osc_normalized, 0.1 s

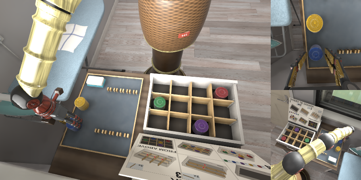R 492 -652 71, 0 0 -100, 38 92 0, 70. Camera 773 -332 728, -49 1 -87, 22 97 -11

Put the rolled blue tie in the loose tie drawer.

[0.000, 0.000, 0.000, 0.000, 0.000, 0.000, 0.24]
